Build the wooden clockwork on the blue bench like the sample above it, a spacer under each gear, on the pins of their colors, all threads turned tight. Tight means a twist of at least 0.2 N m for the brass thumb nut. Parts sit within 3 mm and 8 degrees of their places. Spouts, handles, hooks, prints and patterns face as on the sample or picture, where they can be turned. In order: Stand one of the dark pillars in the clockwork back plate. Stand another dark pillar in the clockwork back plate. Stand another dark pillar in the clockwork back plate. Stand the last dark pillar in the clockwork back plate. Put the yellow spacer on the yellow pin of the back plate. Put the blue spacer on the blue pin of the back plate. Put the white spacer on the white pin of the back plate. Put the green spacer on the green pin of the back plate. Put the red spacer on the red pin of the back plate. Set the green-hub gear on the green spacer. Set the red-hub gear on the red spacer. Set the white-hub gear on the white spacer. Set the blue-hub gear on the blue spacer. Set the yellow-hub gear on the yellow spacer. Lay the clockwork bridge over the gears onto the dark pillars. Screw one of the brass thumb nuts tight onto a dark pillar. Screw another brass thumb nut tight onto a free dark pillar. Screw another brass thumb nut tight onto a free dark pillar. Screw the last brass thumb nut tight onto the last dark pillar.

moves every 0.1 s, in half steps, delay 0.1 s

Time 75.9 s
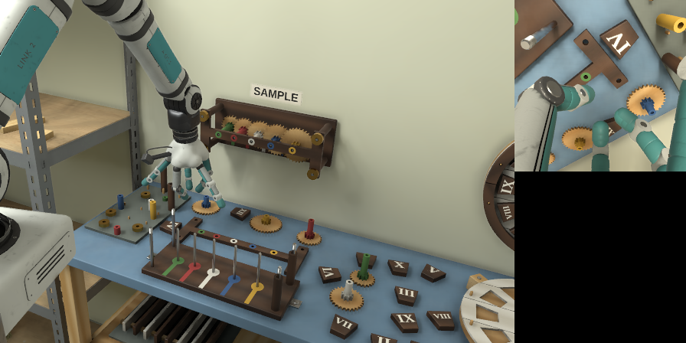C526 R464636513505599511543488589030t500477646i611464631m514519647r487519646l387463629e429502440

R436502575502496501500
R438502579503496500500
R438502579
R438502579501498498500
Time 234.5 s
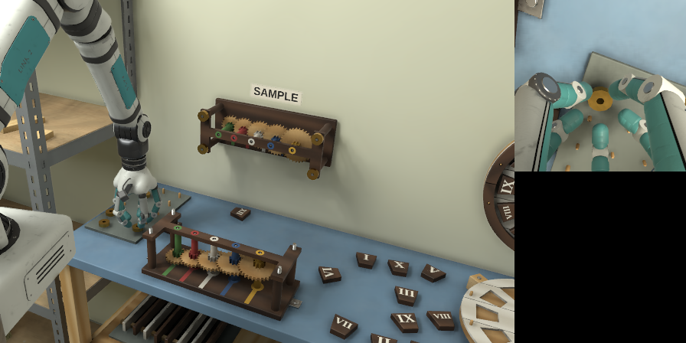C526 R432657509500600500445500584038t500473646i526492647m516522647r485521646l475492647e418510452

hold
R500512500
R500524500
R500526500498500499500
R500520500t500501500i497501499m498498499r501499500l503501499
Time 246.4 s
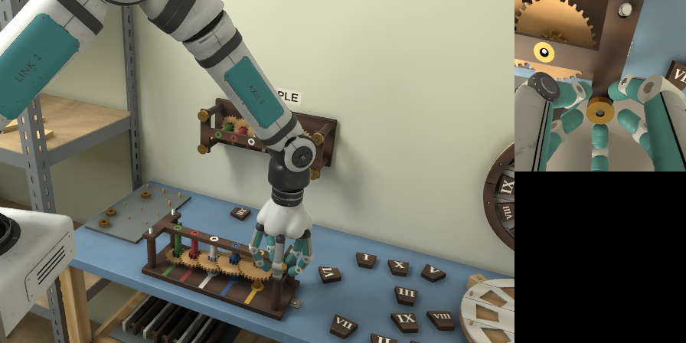C526 R520637439500600500549500413038t500473646i525492646m516522647r485521647l475492647e454501410

R497498498500396500500
R498498499500396500500
R498498499500396500500
R498498499500396500500
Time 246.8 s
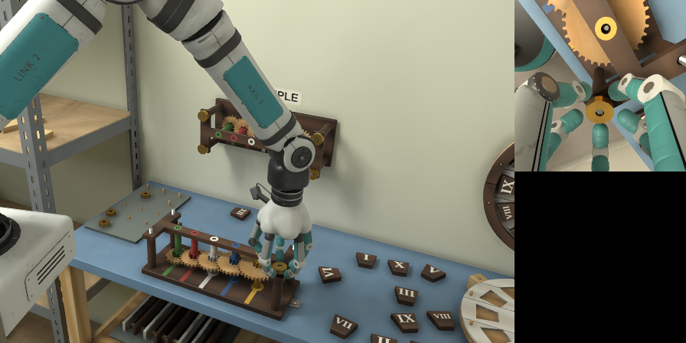C526 R520637439500600500597500475038t500473646i525492646m516522647r485521647l475492647e454501410

R498498499500396500500
R498498499500396500500
R498498499500396500500
R498496499500396500500
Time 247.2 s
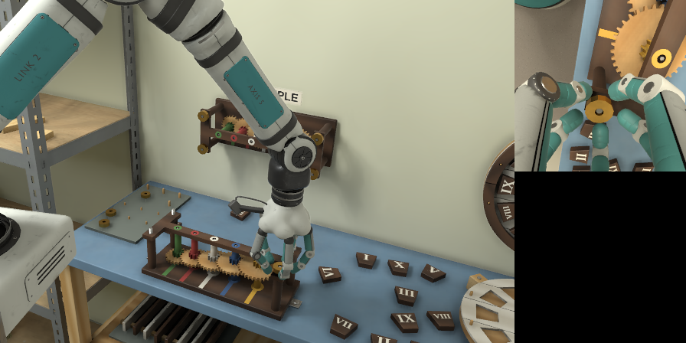C526 R520637439500600500586500552038t500473646i525492646m516522647r485521647l475492647e454501410

R498496499500396500500
R498498499500396500500
R497498500500396500500
R497498500501396498500
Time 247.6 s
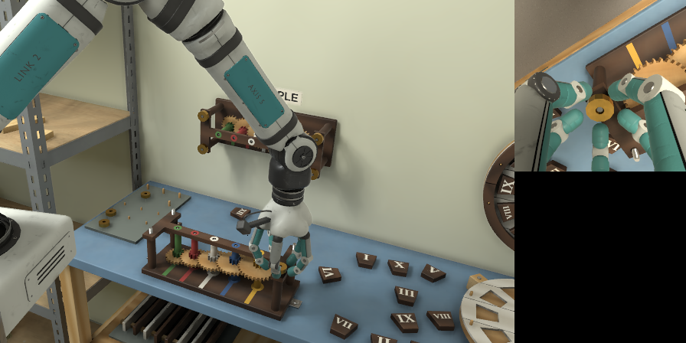C526 R520637439500600500522500597038t500473646i525492646m516522647r485521647l475492647e454501410

R498498499501396498500
R497498498500396500500
R498498499500396500500
R498498499500396500500
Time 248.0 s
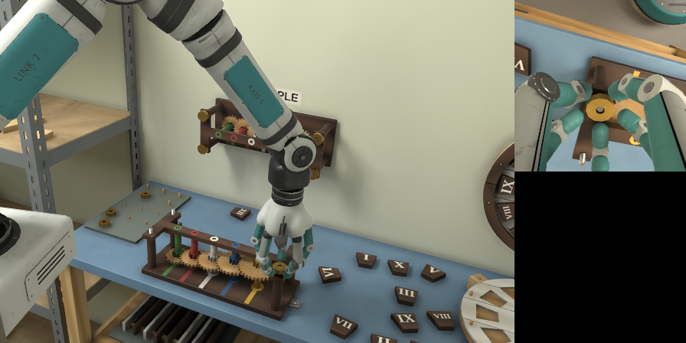C526 R519637439500600500446500584038t500473646i525492646m516522647r485521647l475492647e454501410

R498500499500396500500
R498500499501396498500t500501500i499501500m499498500r501498500l502500500
R498500499501396498500t500504500i496502500m497496500r503495500l505501500
R497500498500404500500i496502500m497496500
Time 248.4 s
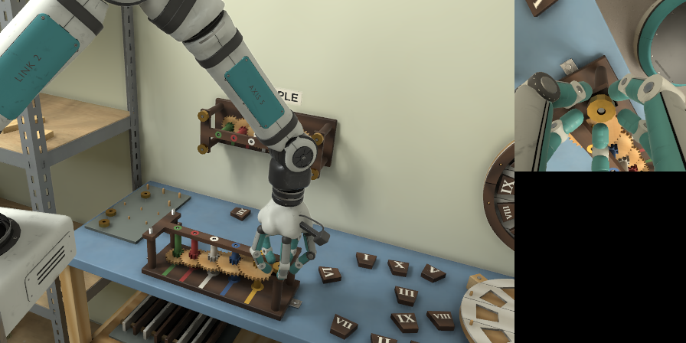C526 R520637439500600500402500520037t500473646i525492646m516521647r485521647l475492647e454501410

R497500498500440500500t500504501i495501500m497495500r504495500l505502500
R498498499t500504501i495501500m497495500r504495500l505502500
Rt500505500i495501500m496495500r504495500l505502500
Rt500506499i500500499m499499499r501499499l500500499
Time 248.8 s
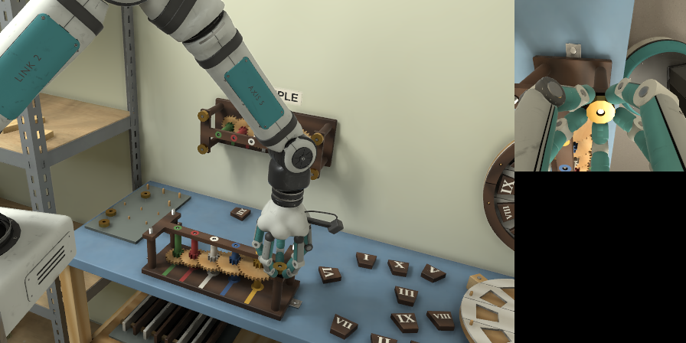C526 R519637439500600500404500473026t500478647i521493647m512517647r488516648l480493647e455501410

R498498499500508500500t500504498i494502497m496494496r504494496l506502497
R498498499500544500500t500510494i484505491m490486490r510486490l516505491
R498498499500584500500t500516491i476508486m484479485r515479485l524508486
R498498499500602500500t500518489i474508484m483478483r517477482l526508483
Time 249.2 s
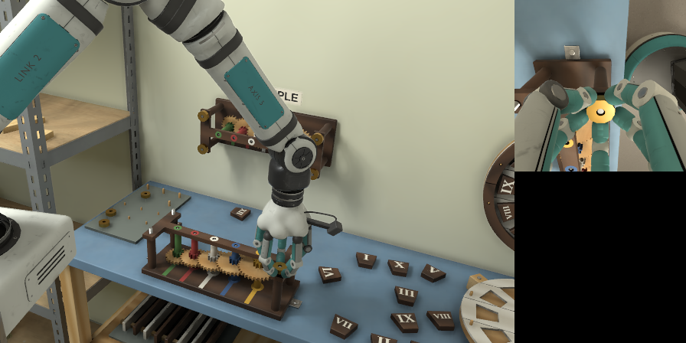C526 R519637439500600500401500488023t500481647i520494647m512516647r489515647l481494647e455501410

R498496499500604500500
R498496499500604500500r517479483l525507484
R498496499498604499500
R498496499498604499500m483480484l525506484
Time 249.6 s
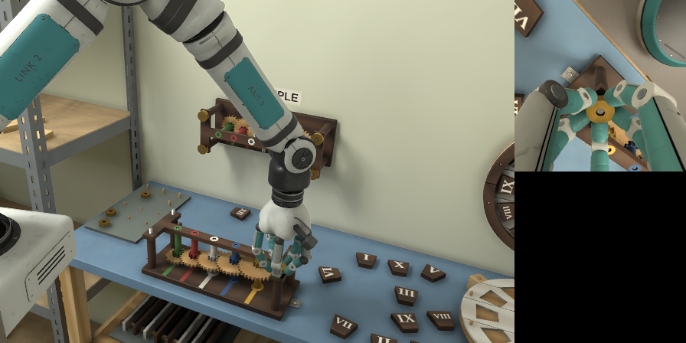C526 R520637439500600500421499562021t500481646i519495646m512514647r489514647l482495646e455501410

R498496499500604500500
R498496499500604500500
R497496500500604500500
R497496500500604500500
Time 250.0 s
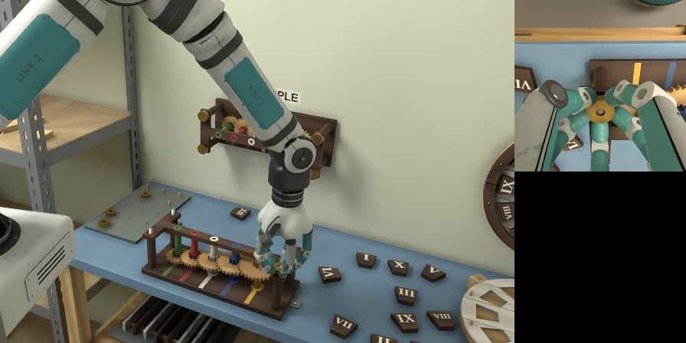C526 R520637439500600500489500599021t500481646i519495646m512515647r489514647l482495646e455501410

R497496500500604500500
R496496499500604500500
R496496499500604500500
R497496500500604500500
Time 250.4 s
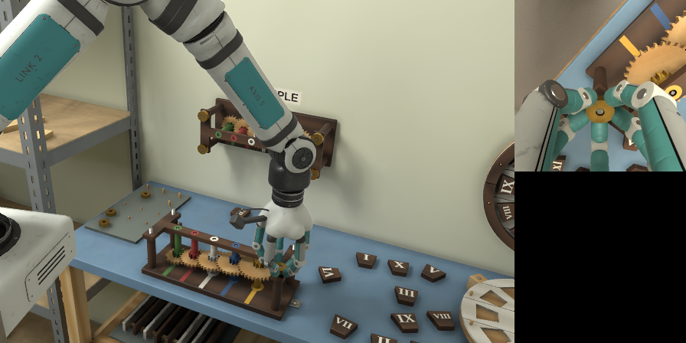C526 R520637439500600500564500577021t500481646i519495646m511514646r489514647l482495646e455501410

R497496500500604500500
R497496500500604500500
R497496500500606500500i475506485m483481484r518480483l526505484
R497496500501606498500
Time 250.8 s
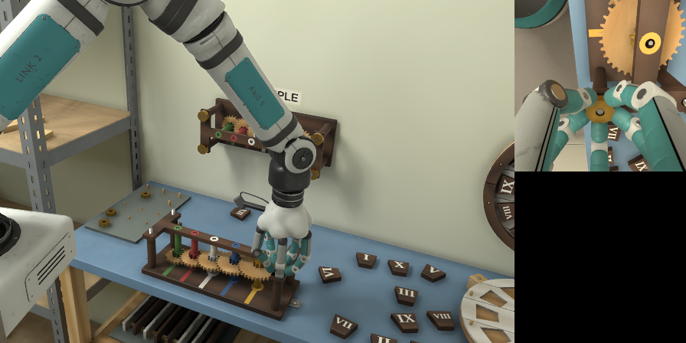C526 R520637438500600500600500508021t500481646i519495646m511515646r489514647l482495646e455501410

R497496500501604498500
R497496500500604500500
R498496503500604500500
R498496503500604500500
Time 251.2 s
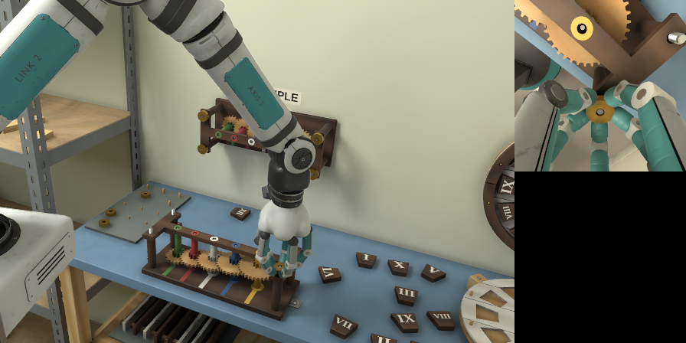C526 R520637438500600500581500442021t500481646i519495646m511515646r489514647l482494646e455501410

R499496502501604498500
R499496502501604498500
R499496502500604500500
R499498502500604500500
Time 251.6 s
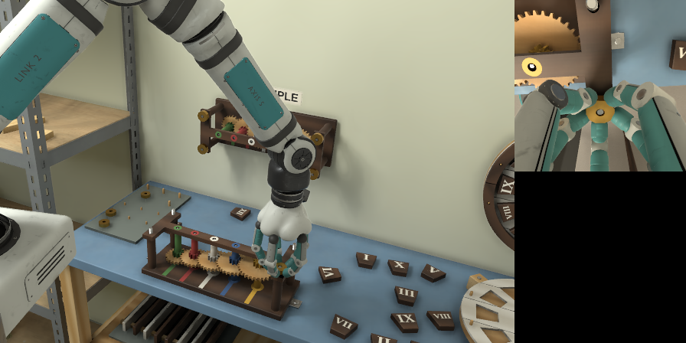C526 R519638438500600500505500400021t500481646i519495646m511515647r489514647l482494646e455501410

R499498502501604498500t500514493i480504489m486485489r515485488l520504488
R499496502501604498500t500505498i493501497m495495497r505495497l507502497
R499496502500598500500t500499500i501500500m500500499r499500500l499500500
R500498500500560500500m500500499
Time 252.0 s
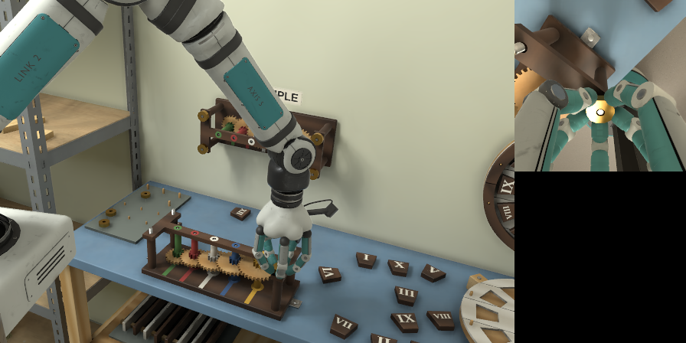C526 R519637438500600500432500427022t500481647i519494647m511515647r489514647l482494647e455501410

R500498500500520500500t500499499m500500499r500500499
Ri500500499r500500499l500499499
Rt500497499i502499499m501502499r498501499l498498499
Rt500494500i506497499m503505499r495506499l494497499
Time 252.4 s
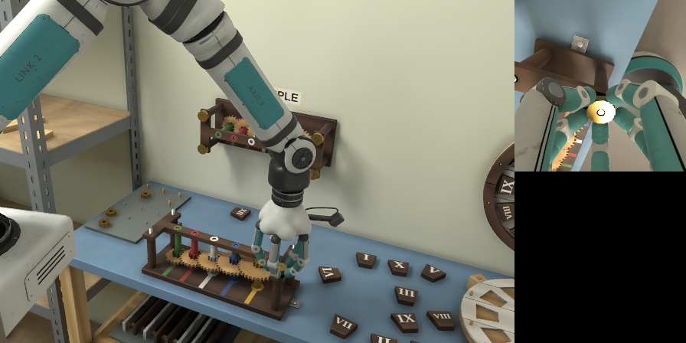C526 R520637439500600500415500448026t500479646i521494647m513517647r488516647l480494647e455501410

Rt500495501i505497500m503506500r495507499l494498500
R497498498500486500500i503498501m502503500r498504500l496499501
R497498498500448500500
R498496499500412500500
